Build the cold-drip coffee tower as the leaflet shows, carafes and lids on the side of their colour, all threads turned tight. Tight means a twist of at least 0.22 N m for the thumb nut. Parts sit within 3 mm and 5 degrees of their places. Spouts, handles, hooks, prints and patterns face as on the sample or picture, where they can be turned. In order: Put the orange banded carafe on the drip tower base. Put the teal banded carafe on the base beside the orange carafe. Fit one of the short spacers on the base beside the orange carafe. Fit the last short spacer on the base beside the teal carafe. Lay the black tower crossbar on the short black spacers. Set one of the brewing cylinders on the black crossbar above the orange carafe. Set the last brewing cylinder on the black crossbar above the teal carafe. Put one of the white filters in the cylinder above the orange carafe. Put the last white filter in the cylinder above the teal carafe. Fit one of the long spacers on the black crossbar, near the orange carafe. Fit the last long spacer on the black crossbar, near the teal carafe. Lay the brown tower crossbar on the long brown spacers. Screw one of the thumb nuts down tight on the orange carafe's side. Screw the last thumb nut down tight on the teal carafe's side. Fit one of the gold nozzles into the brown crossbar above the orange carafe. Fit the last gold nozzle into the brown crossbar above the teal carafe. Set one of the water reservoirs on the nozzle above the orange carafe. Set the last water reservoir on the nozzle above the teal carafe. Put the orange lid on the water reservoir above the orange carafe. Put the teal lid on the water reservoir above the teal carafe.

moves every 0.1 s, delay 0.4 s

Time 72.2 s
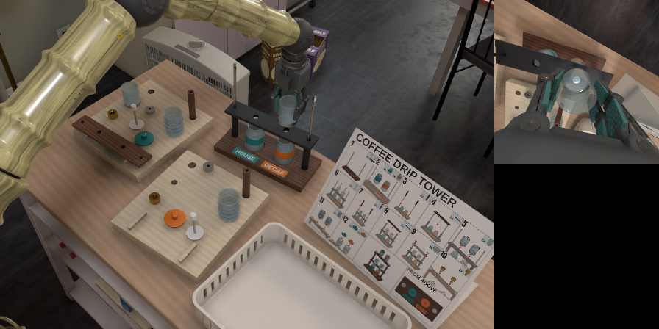C548 R532749532499600500585500448053e453628468

R499499500
hold
R499502500
R500504500
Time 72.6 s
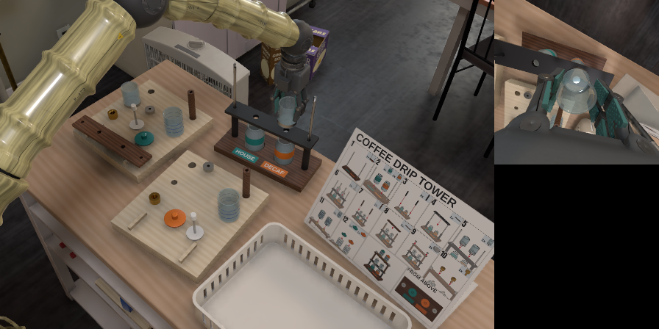C548 R532750531500600500585500448053e453628468

R500505500
R500504500
R499504500
R499504500501500499500
R499504500
R499504500
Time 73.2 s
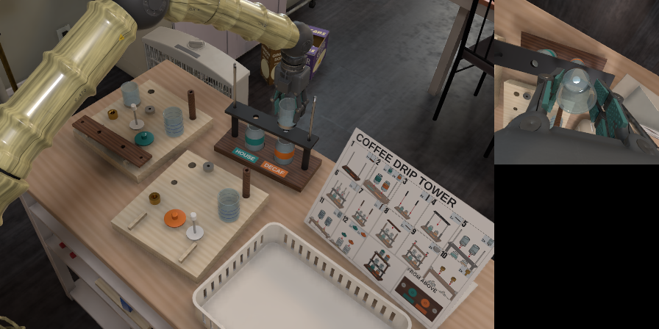C548 R533752531499600500585500448053e454629468

R499505499
R500505500
R500504500
R499504500
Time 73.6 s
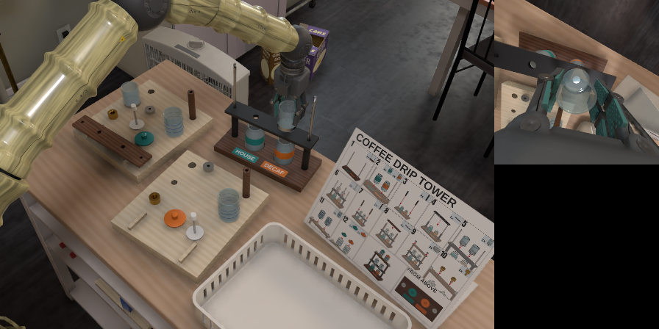C548 R532754531500600500585500448053e454630468

R499505500
R499504500
R499502500
hold
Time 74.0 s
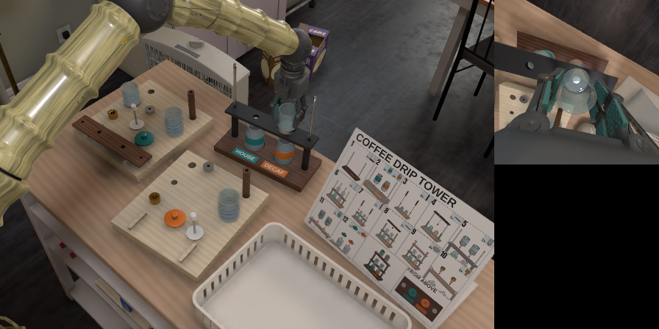C548 R533756531500600500585500448053e454632469

hold
R499500500500500500516
R499499500
hold
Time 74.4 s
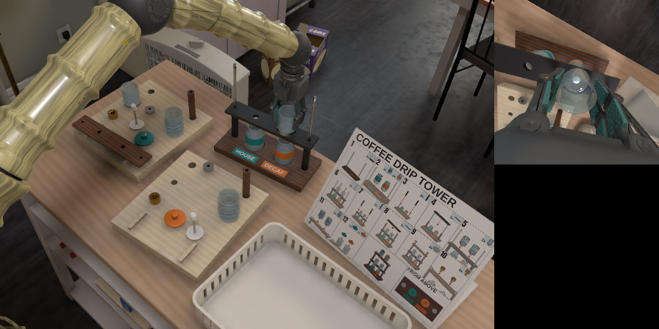C548 R533758531500600500585500448053e455633469

hold
R500497500
R500493500
R499483500
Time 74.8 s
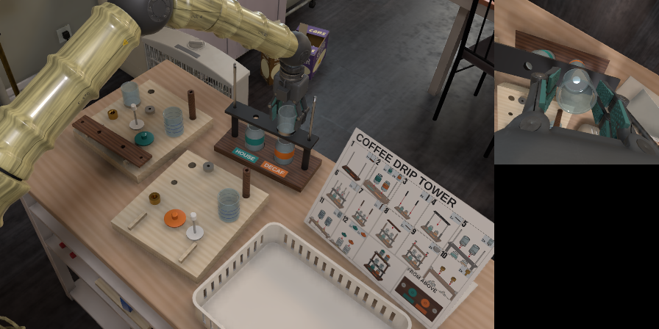C548 R532758531500600500585500448070e455633469

R497473499e491484498
R490466496
R480467493500500500507
R465479489
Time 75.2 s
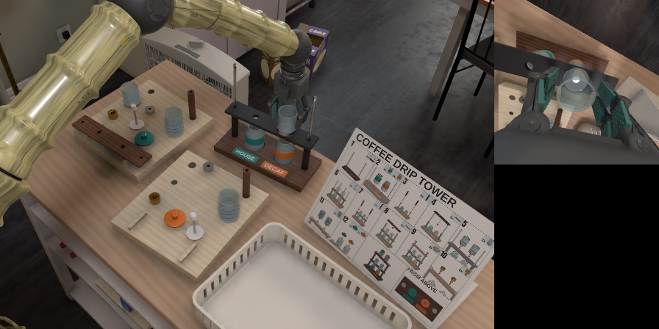C548 R533756531500600500585500448070e455632469

R451494488
R443505498499501500500
R440510511
R440513522
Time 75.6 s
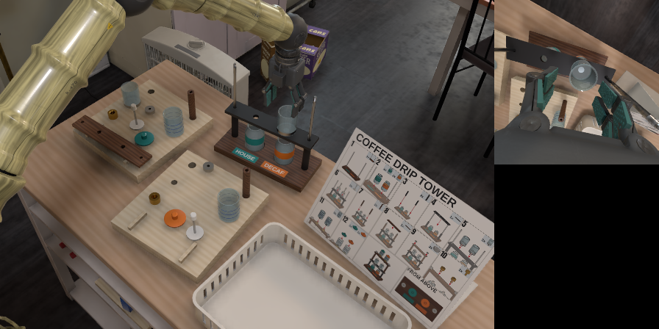C548 R527743529500600501585500448077e449622466

R441513527e463501520
R443512530e463506522
R445512533500501501500e465509521
R446512534
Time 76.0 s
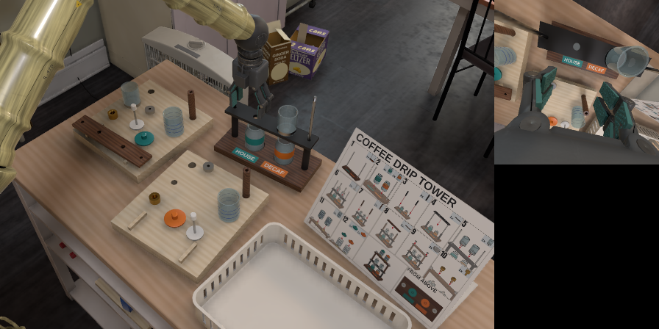C548 R502746530501600500585500447077e435611468

R447513534
R447513535
R446512536500501500500
R446512535
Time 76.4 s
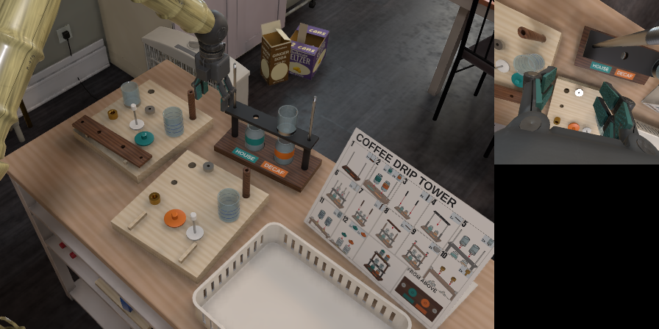C548 R478751543500600500584500446077e419612477

R447512535e465518516
R447513534e476517512
R447513534e492514508
R448513535501501501500e499514507
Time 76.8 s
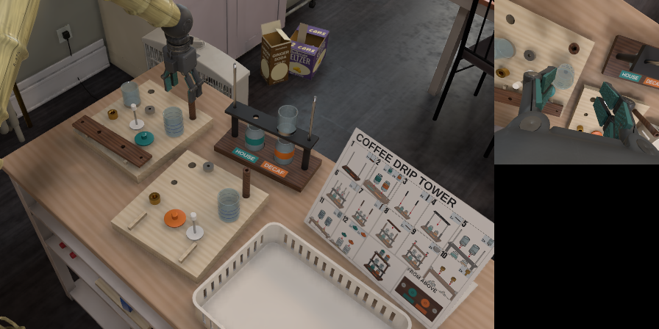C548 R454757558500600499584499445077e404618484

R450513533e499517508
R455514529e499519508
R462515524e502519508
R474515517e501517507
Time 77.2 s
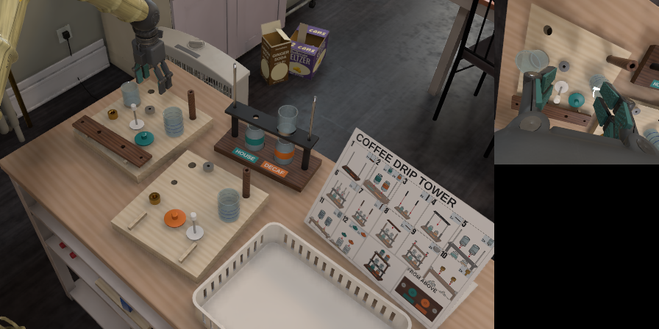C548 R430763573501600499584499445077e393626490

R486515510e499516506
R494511504
R498505501
R500500500
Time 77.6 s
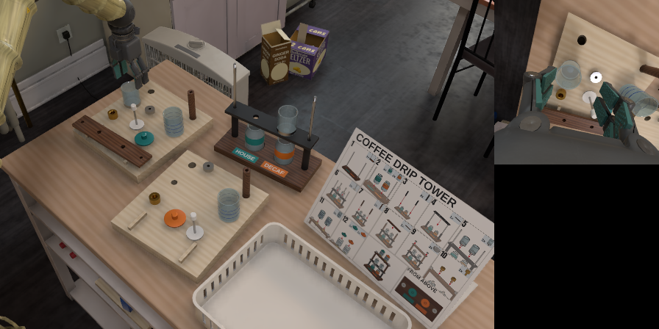C548 R411769584500600499583499445077e392634494

hold
hold
hold
R500503500
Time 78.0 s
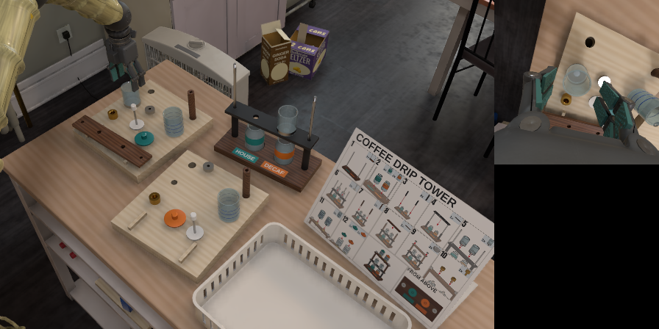C548 R409773586500600499583500445077e391639495

R500508500
R500517500
R500523500
R500523499
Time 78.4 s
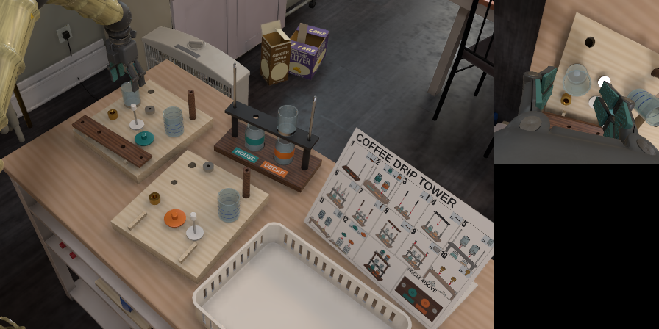C548 R409773586500600500583500445077e391639495

R500517500
R500510499
R500504500500500500468
hold
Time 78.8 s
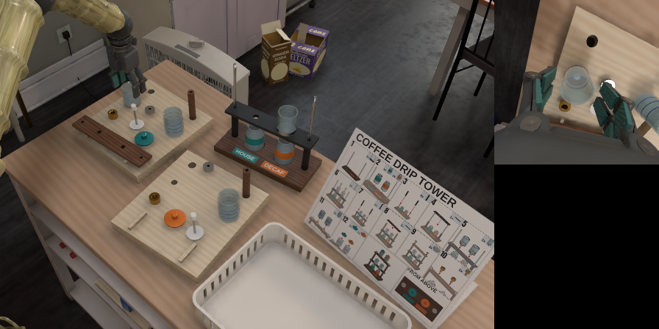C548 R409781586500600500583500445077e392644497

hold
hold
hold
hold
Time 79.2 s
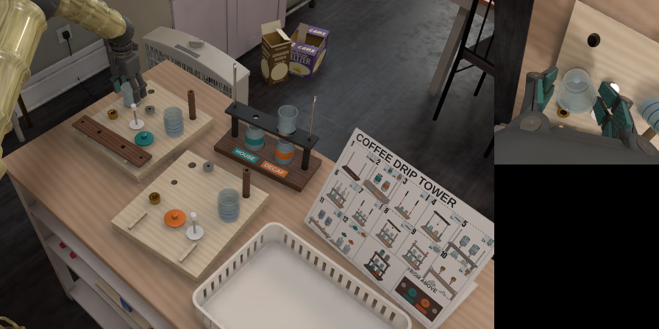C548 R409785586500600499583500445063e393648498

R500499500500500499490
R500497499
R500494499500500500500
R500488500
R500481500
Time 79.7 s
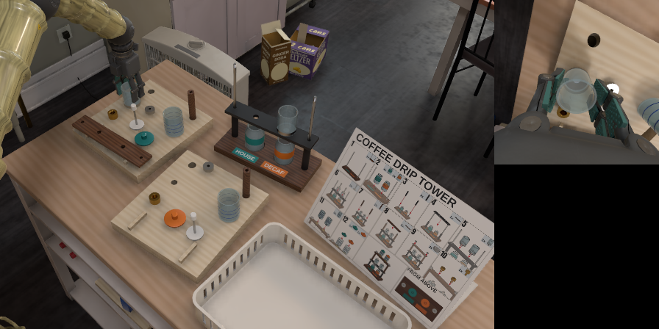C548 R409785586500600499583500445052e393648498

R501472499
R504467496
R513464488
R523464479
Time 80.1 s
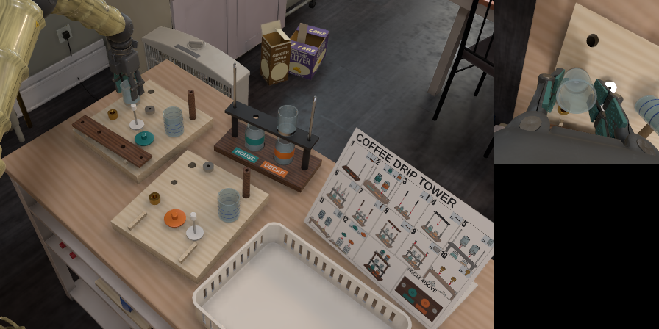C548 R409781586500600500583499445052e392646497

R533466471
R540469465
R543474461
R544477460499499500500
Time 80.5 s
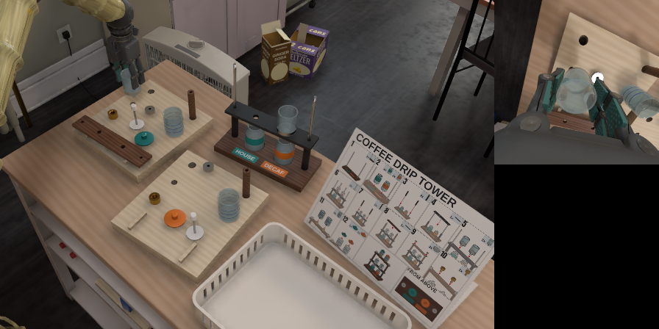C548 R413767583501600500583499445052e393635493

R545480460
R545481460
R545482460
R545482460500499500500
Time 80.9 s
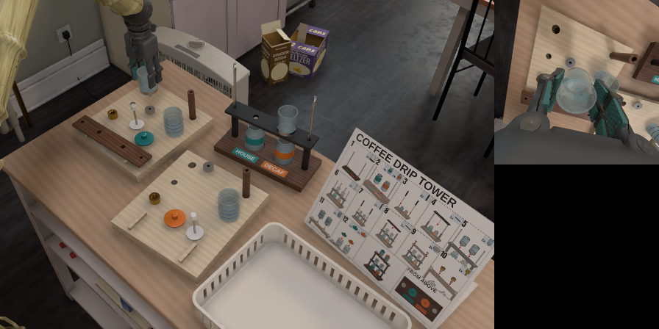C548 R431755568500600500583500445052e402618484

R546481461
R546481462
R548482464
R549482468499499500500
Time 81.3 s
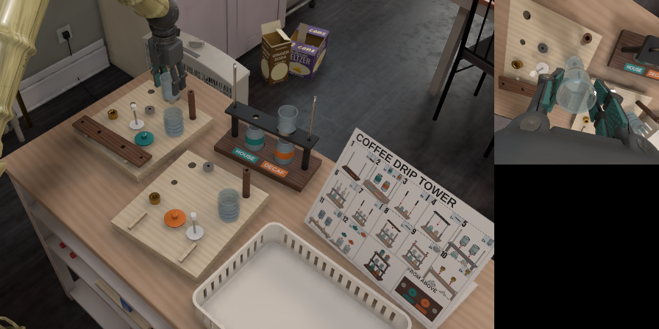C548 R451746550500600500584500446052e415606473

R552482475
R554484484
R552487500
R548491516500499499500
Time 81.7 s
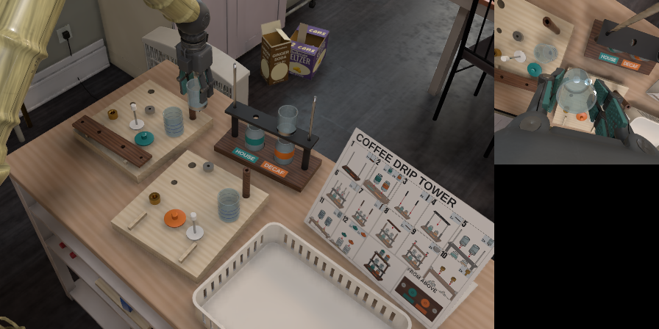C548 R472739534500600500584500446052e429598460

R543501529
R536513534
R527526528
R517533518
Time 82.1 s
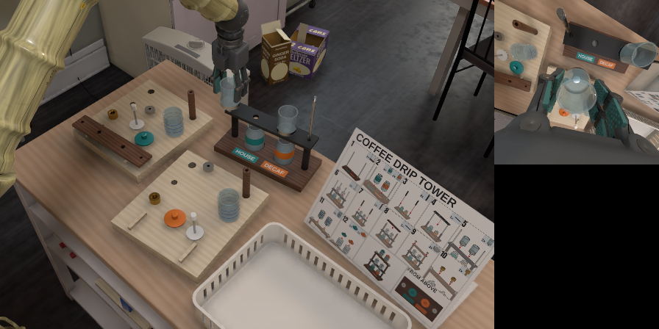C548 R495732531499600500585501447052e441599453

R507530509
R500524504
R497516501
R498509500
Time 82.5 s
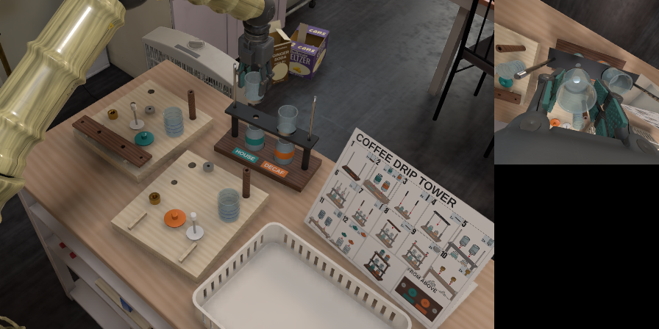C548 R510739543499600499585500448052e450614461

R499505500
hold
R499500500
hold
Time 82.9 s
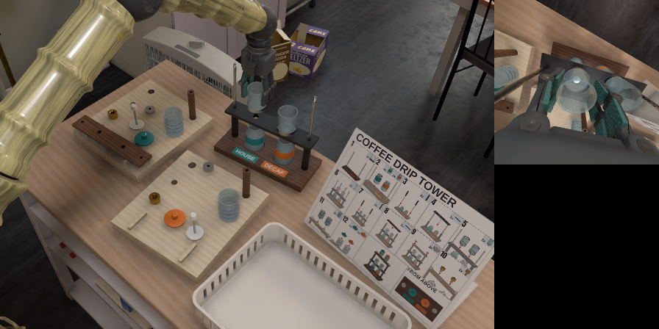C548 R511749545500600500585500448052e453623464

hold
hold
hold
R500502500
R499504500
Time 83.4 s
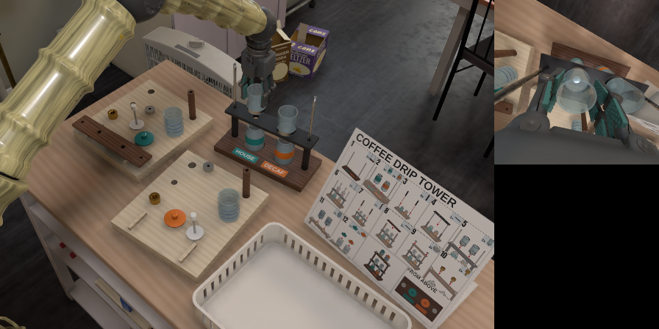C548 R511750545500600500585500448052e453624465

R499504500
R499504500
R499504500
R500505500
R500505500
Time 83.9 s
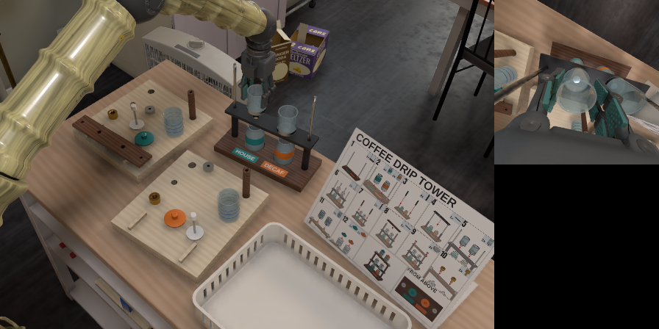C548 R511751545500600500585500448052e453624465

R499505500
R499504500
R499504500
R499504500
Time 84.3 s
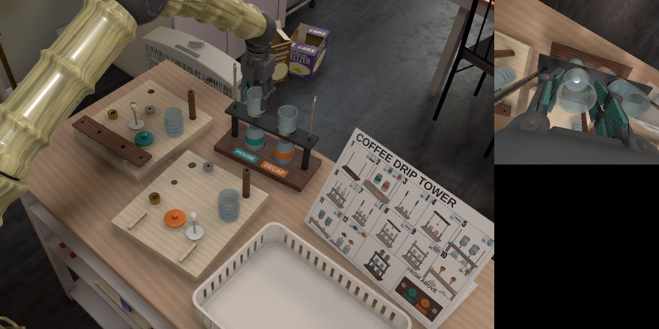C548 R511753545500600500585500448052e453626466

R500505500
R500505500
R499504500
hold
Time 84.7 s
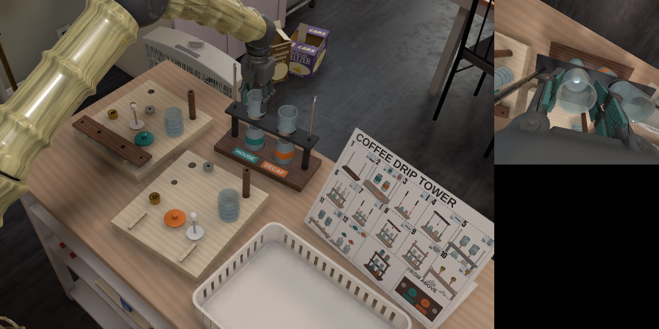C548 R511756545500600500585500448052e454627466

hold
hold
R500500500500500500517
hold
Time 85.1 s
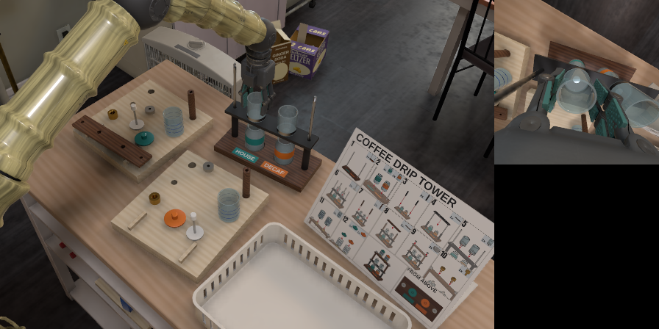C548 R511758545500600500585500448052e454628467

hold
R499498500
R499496500
R499493500
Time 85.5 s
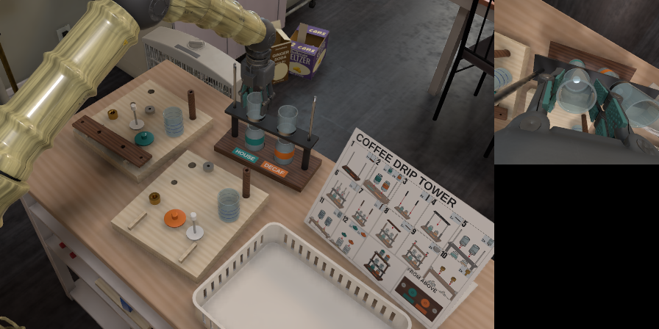C548 R511758545500600500585500448052e454628467

R499485500
R499477498
R496472491
R491473482500500500465
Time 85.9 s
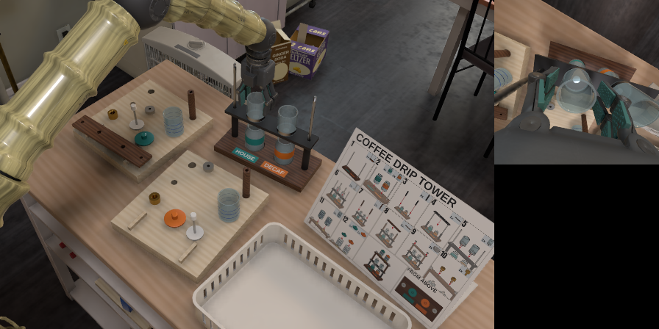C548 R511757545500600500585500448069e454628467

R484483469
R478496456
R474506447499501500500
R474511444
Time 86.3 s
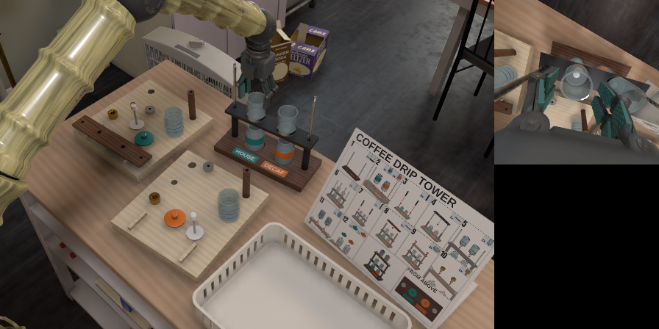C548 R510749543500600500585500448069e453622464

R473514444
R473514444499501501500
R472514444
R472515444
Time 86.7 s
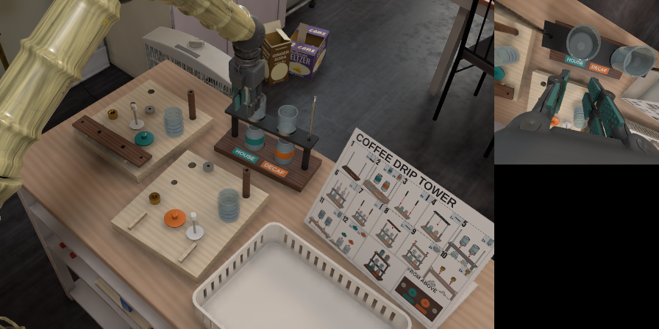C548 R502746526500600500585500447034e449607455

R473515444499501500500
R473514445
R473514445
R474514448500501500500
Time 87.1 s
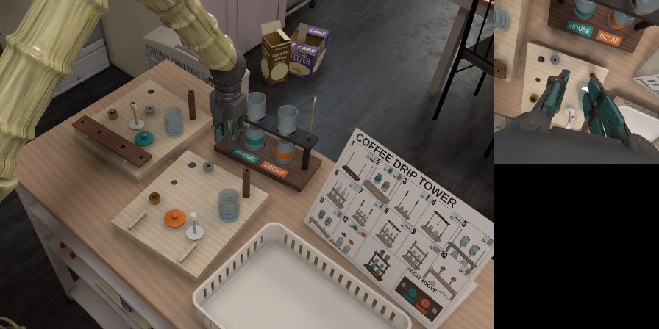C548 R491752501500600500584500446034e448597445

R478516453
R482517463
R488517475
R493515486
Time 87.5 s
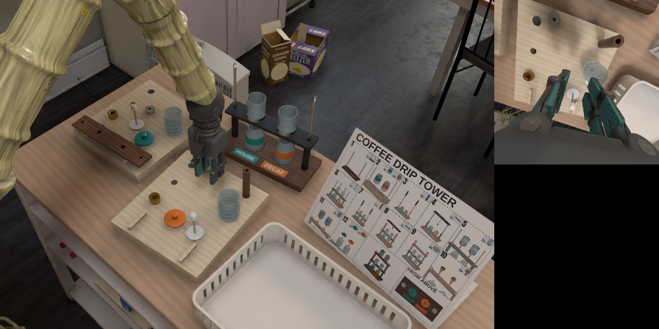C548 R479759477500600500584500445034e448592439

R496510494
R498505498
hold
R499500500
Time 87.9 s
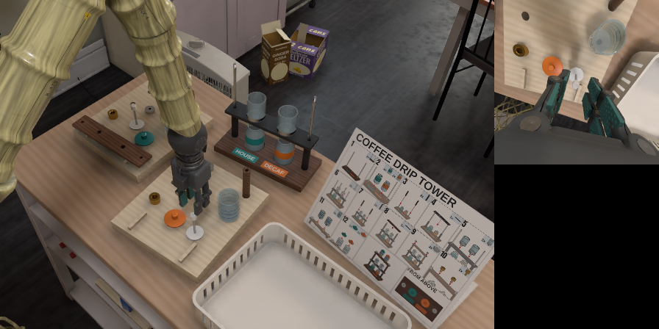C548 R472766460500600500583500445034e451592437

hold
hold
R500504500
R500509500
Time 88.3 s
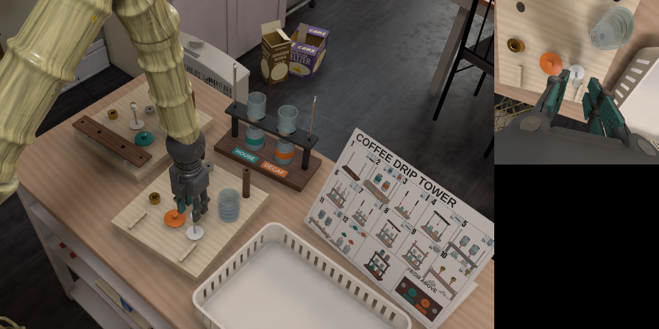C548 R471769458500600500583500445034e453595438

R500514500
R500517500
R500513500
R500507500500500500472
hold
